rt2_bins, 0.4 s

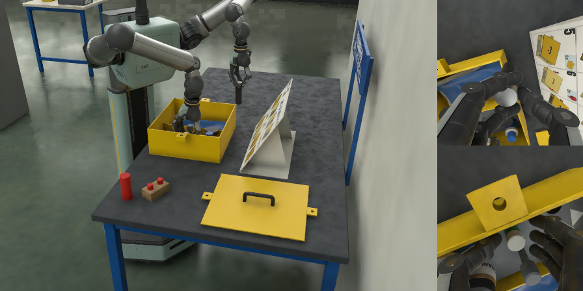R 462 -69 97, -15 -6 -99, -93 -33 16, 35, tips 0 -20 144, 23 33 147, 0 33 146, -23 33 146. L 428 255 238, 1 -1 -100, 96 27 1, 24, tips 0 17 144, 23 6 142, 0 -25 147, -23 8 142. Base. Camera 1702 -969 912, -66 57 -49, 65 76 1

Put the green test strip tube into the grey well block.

0 128 128 140 128 128 128 185 128 128 128 128 128 128 128 128 128 128 128 128 128 128 128 128 128 128 237 128 128 128 128 128 128 128 128 128 128 128 128 128 128 128
